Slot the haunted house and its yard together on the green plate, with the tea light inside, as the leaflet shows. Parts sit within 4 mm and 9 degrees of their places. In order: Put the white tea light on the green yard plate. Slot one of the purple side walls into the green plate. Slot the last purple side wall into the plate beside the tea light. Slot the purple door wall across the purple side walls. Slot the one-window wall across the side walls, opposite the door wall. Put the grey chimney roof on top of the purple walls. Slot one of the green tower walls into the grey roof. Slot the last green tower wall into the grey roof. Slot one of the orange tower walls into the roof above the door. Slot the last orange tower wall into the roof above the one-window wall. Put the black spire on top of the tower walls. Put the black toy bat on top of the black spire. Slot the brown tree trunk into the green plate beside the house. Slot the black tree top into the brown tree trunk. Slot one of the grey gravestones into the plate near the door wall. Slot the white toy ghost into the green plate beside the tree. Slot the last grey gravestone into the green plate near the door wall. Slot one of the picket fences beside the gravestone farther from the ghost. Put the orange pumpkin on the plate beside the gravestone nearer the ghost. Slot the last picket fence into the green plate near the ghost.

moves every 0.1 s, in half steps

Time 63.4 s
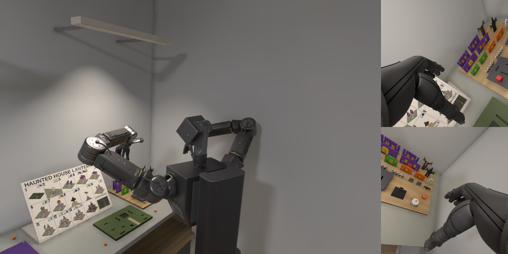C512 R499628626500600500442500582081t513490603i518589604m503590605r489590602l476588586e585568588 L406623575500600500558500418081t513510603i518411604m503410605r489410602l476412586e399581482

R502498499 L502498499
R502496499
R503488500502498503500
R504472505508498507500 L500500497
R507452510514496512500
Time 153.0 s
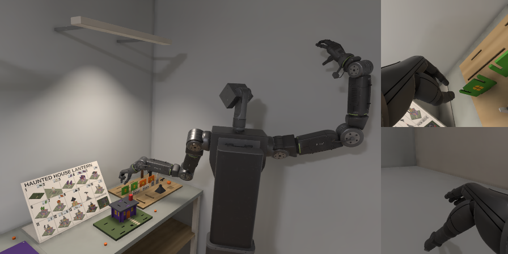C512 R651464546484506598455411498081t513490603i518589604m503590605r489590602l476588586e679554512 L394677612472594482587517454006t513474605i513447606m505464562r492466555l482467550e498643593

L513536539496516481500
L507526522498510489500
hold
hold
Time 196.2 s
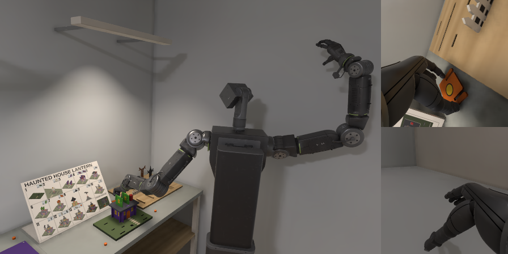C512 R651464545484506598455411498081t513490603i518589604m503590605r489590602l476588586e679554512 L390701595472594480559501420035t511493605i513428605m505463555r492466550l482467545e460639529

L500486500t501493499r500499499l500499499
L500482500t501493499i500506500
L500484500t500503500i499498500m500502507r500501506l500501505
Lt500505500m500502507r500501506
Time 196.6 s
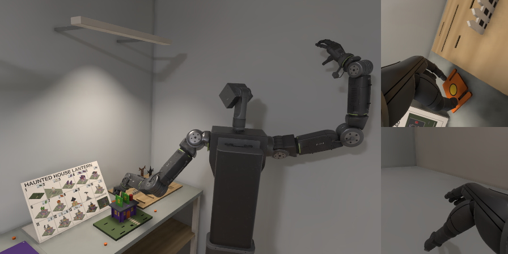C512 R650464546484506598455411498081t513490603i518589604m503590605r489590602l476588586e679554511 L390698595472594480559500420026t513486604i513434606m505463555r492465550l482466545e460638528

hold
Lm500499503
Lr500500501l500500501
Lt500506500i500494500
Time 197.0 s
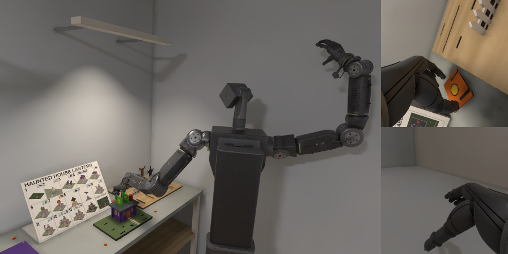C512 R650464546484506598455411498081t513490603i518589604m503590605r489590602l476588586e679554511 L390698595472594480559501420034t513492604i512429605m505463562r492466555l482467550e460638528

Lt500511500i500489500
hold
hold
hold
hold
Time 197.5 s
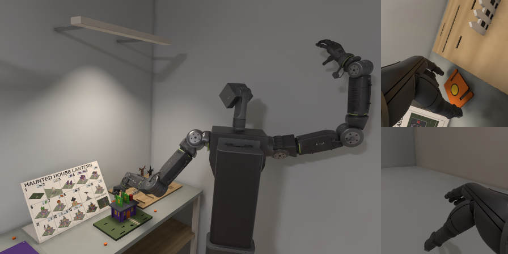C512 R650464546484506598455411498081t513490603i518589604m503590605r489590602l476588586e679554512 L390698595472594480559501420050t513503604i512418605m505463562r492466555l482467550e460638528

L500504500504500493500
L498510499509502487500
L497516498510502485500
L498518496507500490500
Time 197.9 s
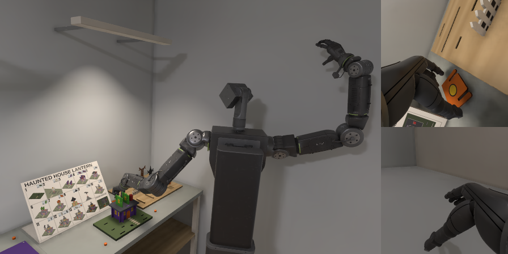C512 R650464546484506598455411498081t513490603i518589604m503590605r489590602l476588586e679554512 L390699595476596483559500419050t513503604i512418605m505463562r492466555l482467550e458637528

L499518497
L500512500
L500508500
hold
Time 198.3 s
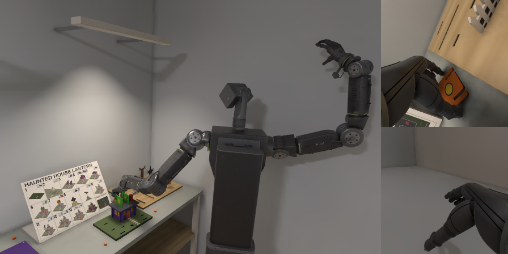C512 R650464546484506598455411498081t513490603i518589604m503590605r489590602l476588586e679554512 L389701594479597485559500419050t513503604i512418605m505463562r492466555l482467550e458637529

hold
Li501501500
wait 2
L500502500t500499501
Lt500495501i500504500
Lt500492500i500509500
L500502500t500495500i500504500
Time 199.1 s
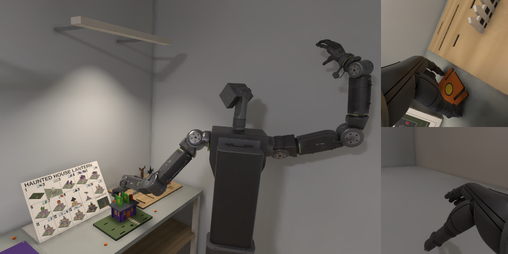C512 R651464546484506598455411498081t513490603i518589604m503590605r489590602l476588586e679554512 L389701594479597485559500419049t512503605i512419605m505463562r492466555l482467550e458637529

Lt501495501i501505501m500500499r500500499l501500499
Lt501494501i501506501m500500497r500500498l501500498
hold
Lt501495500m500500497r500500498l500500498
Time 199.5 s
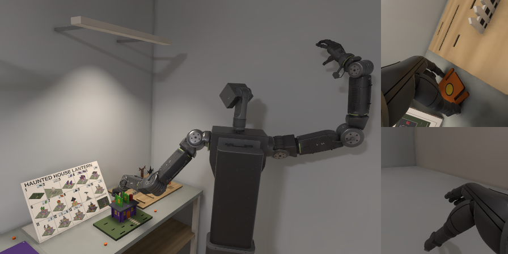C512 R651464545484506598455411498081t513490603i518589604m503590605r489590602l476588586e679554512 L390701594479597485559500419042t512498605i512424606m505463560r492466554l483467548e458637529

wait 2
L500500500t501497500i501503500m500500499r500499498l500499499
L501496498
L500492500t501498500r500499499
L500488500i500502500m500500501r500500501
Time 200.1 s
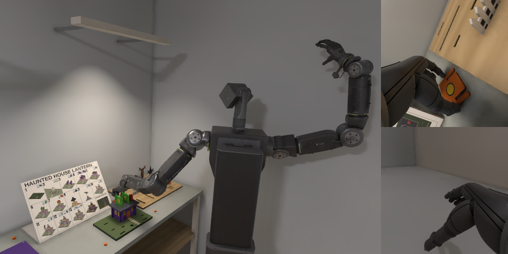C512 R650464546484506598455411498081t513490603i518589604m503590605r489590602l476588586e679554512 L390700594479597485559500419039t513496605i513427606m505463558r492465551l482466546e458637528

L500490500t500498500l500500501
Li500501500
Lm500500501
Lt500497500i500502500m500500504r500501503l500501503
Lt500499500m500500503l500501502
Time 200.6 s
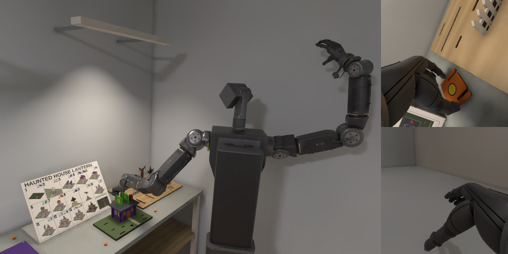C512 R650464546484506598455411498081t513490603i518589604m503590605r489590602l476588586e679554511 L390699594479597485559500419036t512494605i513428606m505463560r492466553l482467548e458636528

Lm500500503l500501502
Lt500499500i500502500m500500501
Lt500501500i499500500
Lt501500500i499500500
Lt500501500i500498500
Lt500505500i500493500
Lt500512500i501489500
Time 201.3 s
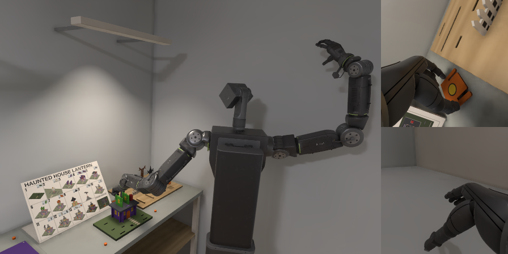C512 R650464546484506598455411498081t513490603i518589604m503590605r489590602l476588586e679554512 L390699594479597485559500419035t513493605i512429606m505463562r492467555l482468550e458636528

Lt500513499i500487499
Lt500513498i500488498
hold
hold
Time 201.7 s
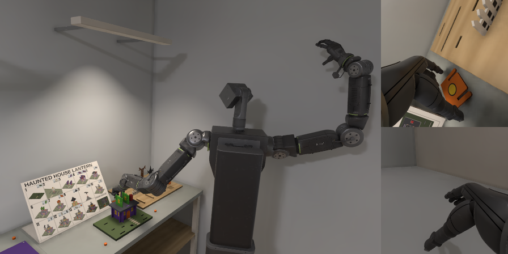C512 R650464546484506598455411498081t513490603i518589604m503590605r489590602l476588586e679554512 L390699594479597485559500419058t512509604i513412604m505463562r492467555l482468550e458636528

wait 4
Lt500492501i500508500
Lt500490502i500509502
Lt500484503i500515503m500500499r500500499l501499499
Lt500497499i500503498m499500500r499500500l501500500
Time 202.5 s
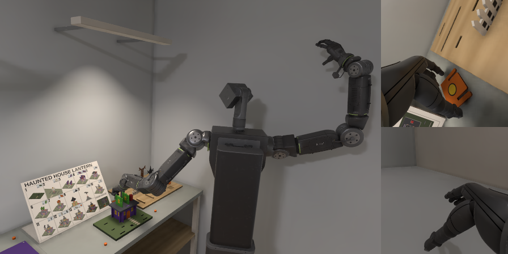C512 R650464546484506598455411498081t513490603i518589604m503590605r489590602l476588586e679554512 L390699594479597485559500419047t513501605i513420606m505463562r492466555l482467550e458636528

Lt500494500i500505500m500500499
Lt501487500i501513500m500500498r500499499l500500499
Lt500503498i500497498m500500501r500500501l500500501
Lt500499500i500501499m500500501r500499500l500499500
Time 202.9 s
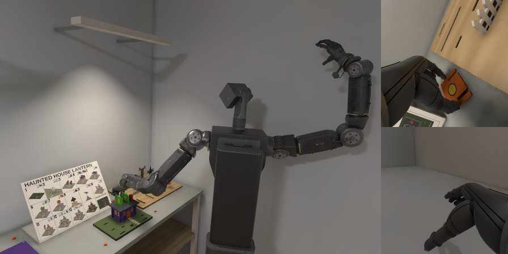C512 R650464546484506598455411498081t513490603i518589604m503590605r489590602l476588586e679554512 L390699594479597485559500419032t513491605i513431606m505463561r492466554l482467549e458636528

Lt500494500i500505499m500500499r500500498l500500499
Lt499505498i500494499m500500501r500500501l500500501
Lt499507499i500492500r500500501l500500501
Lt500513500i500486501m500500501
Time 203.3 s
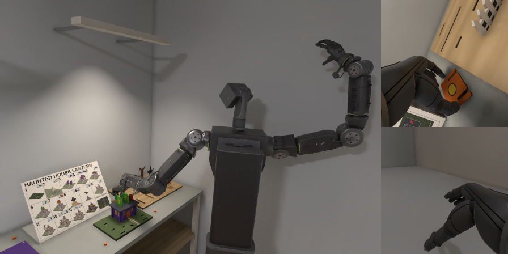C512 R650464546484506598455411498081t513490603i518589604m503590605r489590602l476588586e679554512 L390699594479597485559500419040t512496604i513424604m505464562r492466555l482467550e458636528

Li500493501
hold
hold
hold
Lt500498499i500504497
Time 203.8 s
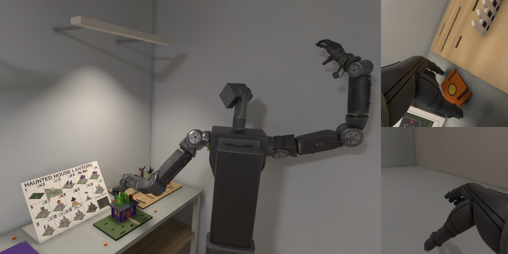C512 R650464546484506598455411498081t513490603i518589604m503590605r489590602l476588586e679554512 L390699594479597485559500419052t513504605i513417605m505463562r492466556l482467550e458636528

Lt500496497
Lt500496498i500504499
Lt500490502i500509500m500500499r500500499l500500499
Lt500500499i500500499m500500501r500501500
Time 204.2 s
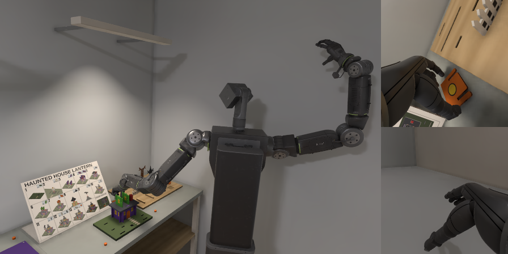C512 R650464546484506598455411498081t513490603i518589604m503590605r489590602l476588586e679554512 L390699594479597485559500419041t513497604i513426604m505463562r492466555l482467550e458636528

L500504500t500496500i500503500m500501500r500500499
L502508501t500491499i500507500m500500498r500500498l501500498
L502512501t500503498i500497499m500499500r500500501l501500500
L502510501t499505498m500500501r500500501
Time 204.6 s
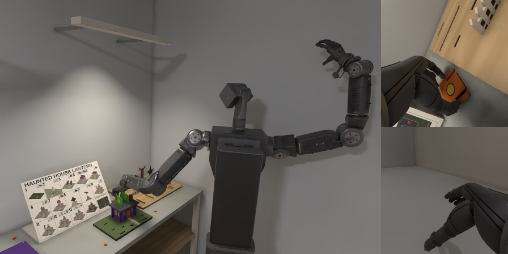C512 R650464546484506598455411498081t513490603i518589604m503590605r489590602l476588586e679554512 L390701594479597485559500419037t513494603i513427603m505463561r492466555l482467549e458637528

Ll500500501
Ll500500501
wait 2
Lt501497496i500504495
L500500500t501494499i500505501m500500499
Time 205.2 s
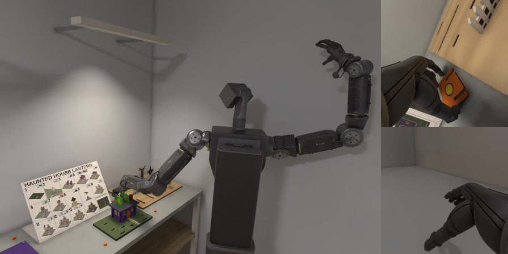C512 R650464546484506598455411498081t513490603i518589604m503590605r489590602l476588586e679554512 L390701594479597485559500419042t512498600i513424600m505464563r492466556l482467550e458637528

Lt501500499i500501499
Lt500498498i500501500
L500500500t501490499i501510497m500500499r500500498l500500499
Lt500499497i500501497m500500501r500500499l500501500
Lt500493500i500506500m500500499l500500499
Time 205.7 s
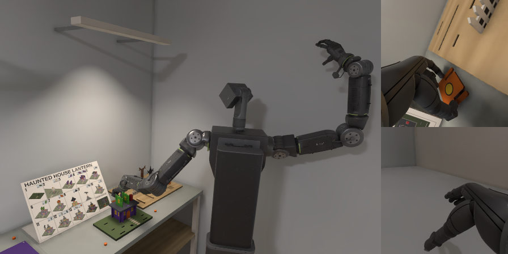C512 R650464546484506598455411498081t513490603i518589604m503590605r489590602l476588586e679554512 L390701594479597485559500419031t513491599i513431599m505464562r492466555l482467550e458637528

Lt500494499i500505500m500500497r500500498l500500498
L500502500t500503499i500496499m500499500r500500501l500500501
L499504497t500506498m500500501l500500501
L499508497
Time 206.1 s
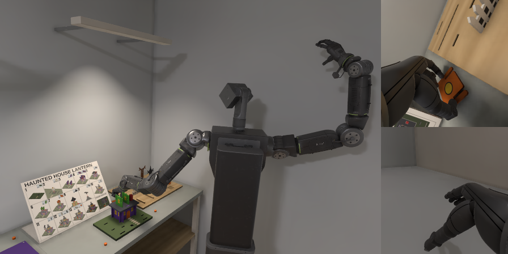C512 R650464546484506598455411498081t513490603i518589604m503590605r489590602l476588586e679554512 L390702594479597485559500419034t513492597i513428598m505463561r492466555l482467550e458637528

L499508497m500500501
L500508500
L500506500
hold
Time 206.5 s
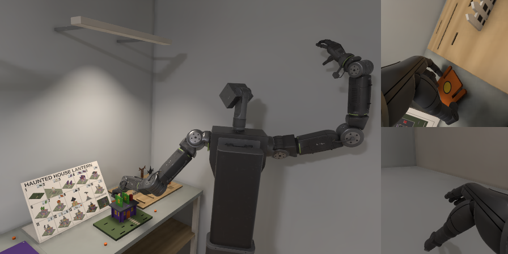C512 R651464545484506598455411498081t513490603i518589604m503590605r489590602l476588586e679554512 L390702594479597485559500419039t513496596i513426597m505463562r492466555l482467550e458637529

hold
hold
Lt500497496i500505495
L500506500t500495495
L500506500i500505495
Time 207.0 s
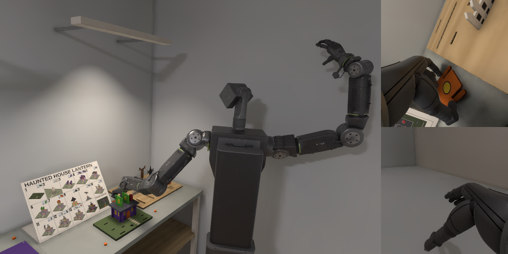C512 R650464546484506598455411498081t513490603i518589604m503590605r489590602l476588586e679554512 L390703594479597485559500419037t513494594i512427594m505463562r492466555l482467550e459637529

L499504502t499499501i500503501
Lt499497502i501507501m500500498r500500498l501500499
L500502500t499496502i501508501m500500497l501500498
Lt500494499i501509498r500500497
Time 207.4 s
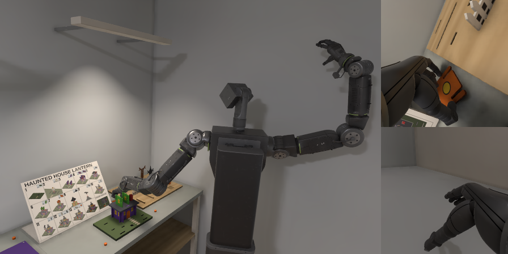C512 R651464546484506598455411498081t513490603i518589604m503590605r489590602l476588586e679554512 L390703594479597485559500419037t512494594i512427594m505463560r492466554l482467549e458637529

Li501508498m500500497l501500498
Lm500500497r500500498l500500498
hold
Lt501494499m500500497r500500498l500500498
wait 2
L498498499m500499498r500499498l500499498
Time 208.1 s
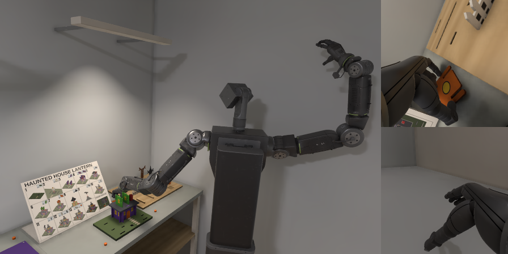C512 R651464546484506598455411498081t513490603i518589604m503590605r489590602l476588586e679554512 L390703594479597485559500419037t512494593i512426593m505463555r492467551l482467546e458637529

L498494499500498500500
L498490499
L500486500
L502484501r500499499l500499500
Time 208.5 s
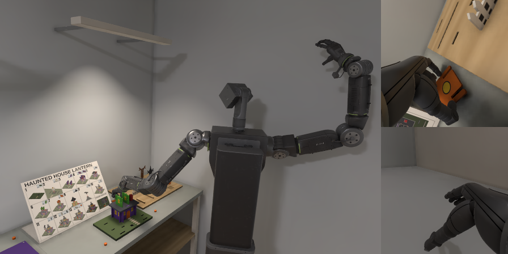C512 R650464546484506598455411498081t513490603i518589604m503590605r489590602l476588586e679554512 L389702594479597484560500420037t513494593i512427593m505462554r492466549l482466544e458637528

L502484501
L500488500
hold
hold
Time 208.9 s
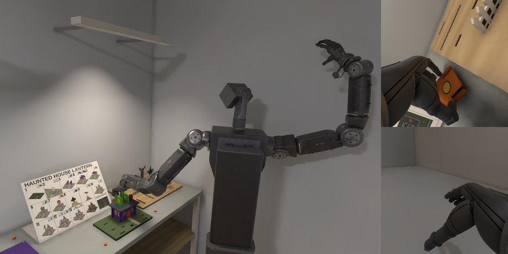C512 R650464546484506598455411498081t513490603i518589604m503590605r489590602l476588586e679554512 L389700594479597485560500420037t513494593i512427593m505462554r492465548l482465544e458636528

hold
L503486502
L509474504
L530460512500496500500
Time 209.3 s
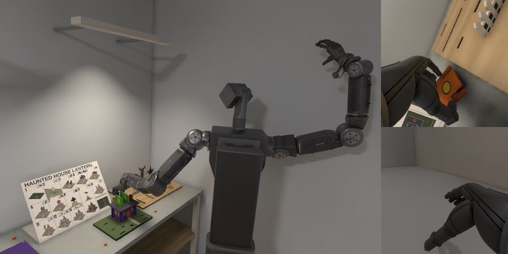C512 R650464546484506598455411498081t513490603i518589604m503590605r489590602l476588586e679554512 L390697594479597485560500420037t513494593i512427593m505462554r492465548l482465544e458636527

L557452523501492498500
L585452534500488500500
L604456542500486500500
L617468547500484500500
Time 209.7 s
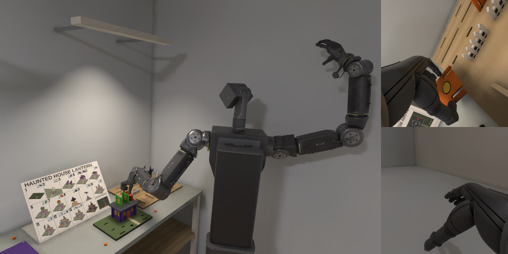C512 R650464545484506598455411498081t513490603i518589604m503590605r489590602l476588586e679554511 L402690599480597483564500423037t513494593i512427593m505462554r492465548l482465544e464640525

L625478550500484500500
L627490551500484500500
L625498550500484500500
L615510546501486498500
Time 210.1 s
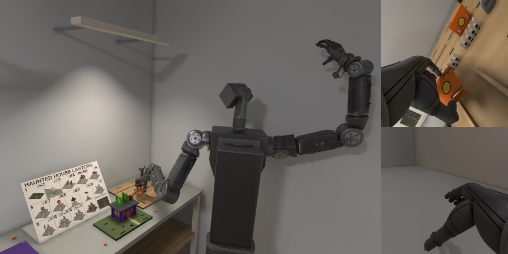C512 R650464546484506598455411498081t513490603i518589604m503590605r489590602l476588586e679554511 L425688608482597482572500430037t513494593i512427593m505462554r492465548l482465544e475648528

L600520541501488498500
L571528530501492498500
L543532518500494500500
L521526509
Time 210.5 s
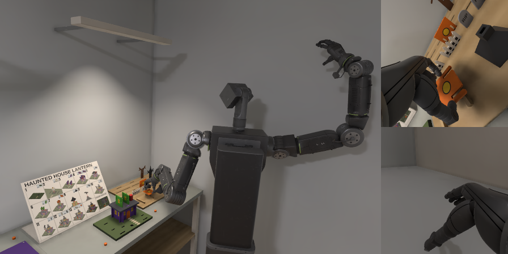C512 R651464546484506598455411498081t513490603i518589604m503590605r489590602l476588586e679554511 L437692612483597481575501434037t513494593i512427593m505462554r492465548l482465544e484652533

hold
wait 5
L498500499
L497500498
hold
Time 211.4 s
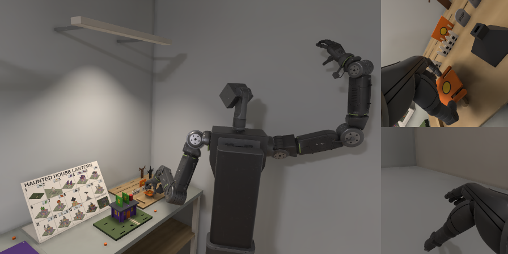C512 R651464546484506598455411498081t513490603i518589604m503590605r489590602l476588586e679554512 L438694613483597481576501434037t513494593i512427593m505462554r492465548l482465544e485653533

hold
hold
L500508500502502494500
L500516500502504489500
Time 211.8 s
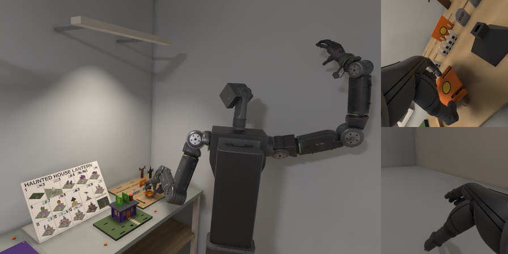C512 R651464546484506598455411498081t513490603i518589604m503590605r489590602l476588586e679554512 L437694612483597481575500434037t513494593i512427593m505462554r492465548l482465544e484653533

L500520500
L500518500502504494500
L500514500
hold
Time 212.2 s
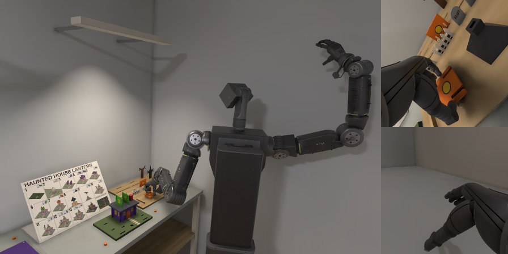C512 R651464546484506598455411498081t513490603i518589604m503590605r489590602l476588586e679554512 L438697613487598483574498433037t513494593i512427593m505462554r492465548l482465544e484652533

L500506500500500500500
hold
hold
hold
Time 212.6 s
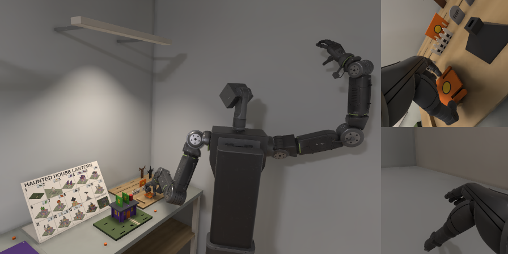C512 R651464546484506598455411498081t513490603i518589604m503590605r489590602l476588586e679554512 L438698613487598483574498433037t513494593i512427593m505462554r492465548l482465544e484653533

L498498499t500496499i501506499
Lt500499500i501502500
L498494499t500501501i500499501
L500492500t500502502i500498502
L500486500t500503503i500497503m500500501r500500501l500500501
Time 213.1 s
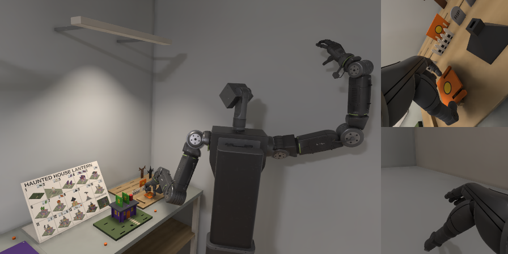C512 R651464546484506598455411498081t513490603i518589604m503590605r489590602l476588586e679554512 L438697612487598482574498433039t513495595i512425595m505462554r492465548l482465544e484652533

L500480500t500503503i500498503m500501504r500501504l500501503
L498472499502500497500t500505507i500494509m500500505r500501503e487494494
L497466498507500493500t501506508i500496509m500500505l500500502
L493464496516498487500t502505507i500498507m500500505r500500502l501501502
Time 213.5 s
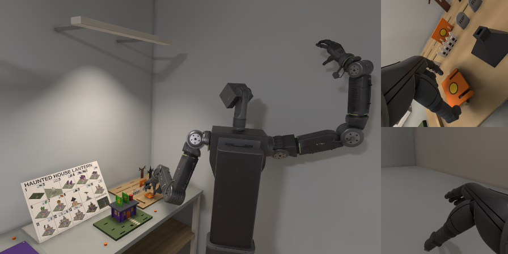C512 R651464546484506598455411498081t513490603i518589604m503590605r489590602l476588586e679554512 L438692612489598485574497433049t513501603i512418604m505463559r492466551l482466547e483652532

L490468493522498481500t500502503i500500502l501501503
L489476491528498475500
L490482489532498473500t498500500r500500502
L489486491533498471500t499501500l500500501
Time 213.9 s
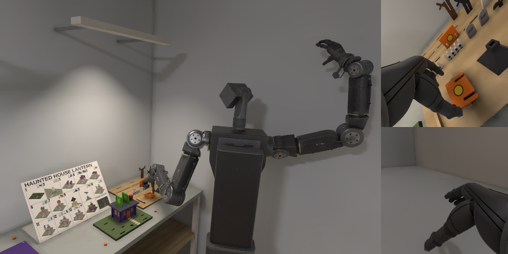C512 R651464546484506598455411498081t513490603i518589604m503590605r489590602l476588586e679554512 L437688611503600501574498433049t513502604i512419605m505463562r492466554l482467550e482650527

L489492491533498471500
L489496491534496470500r500500501
L489500488536496471500
L489502488535496472500e491482463
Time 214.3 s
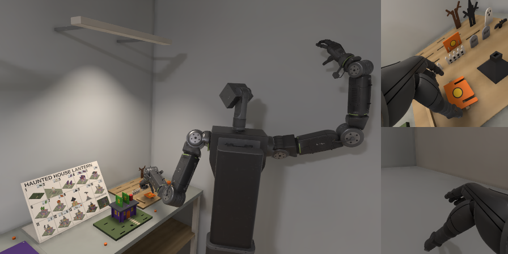C512 R651464546484506598455411498081t513490603i518589604m503590605r489590602l476588586e679554512 L436687611518597518575498434050t513503604i512419605m505463562r492466555l482467550e483649522

L489506488535498472500e477474459
L489510491532498473500e478474464
L489514491531498475500e486482474
L493518493525496480500e494490487
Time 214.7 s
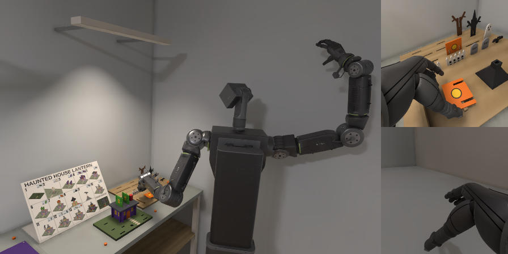C512 R650464545484506598455411498081t513490603i518589604m503590605r489590602l476588586e679554512 L435688609534586538575499434050t513503604i512419605m505463562r492466555l482467550e479645517

L494520494517498485500e498496492
L497514498510498492500e499498497
hold
hold
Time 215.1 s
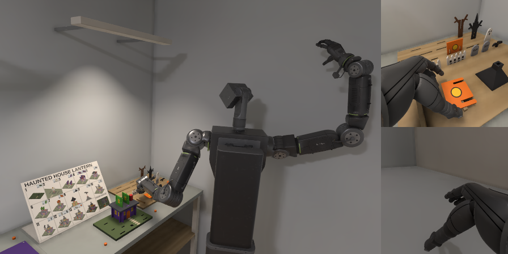C512 R651464546484506598455411498081t513490603i518589604m503590605r489590602l476588586e679554512 L434690609538582543576499435050t513503604i512419605m505463562r492466555l482467550e479644516

L500502500
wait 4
Lt500501500i500499500
Lt500503500i500496500
Lt500506499i500494499
Lt500506499i500494499
hold
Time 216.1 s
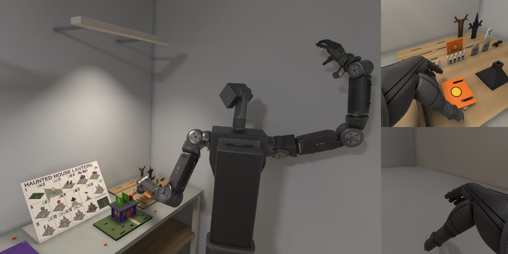C512 R651464546484506598455411498081t513490603i518589604m503590605r489590602l476588586e679554512 L434690609537582543576499435060t513510604i512411604m505463562r492466555l482467550e479644516

hold
Lt500501500
hold
L499502502t500498501i500503501
L499508502501504498500t500494501i500505501
L499516502503506499500
L499526502503508499500t500495501i500505501
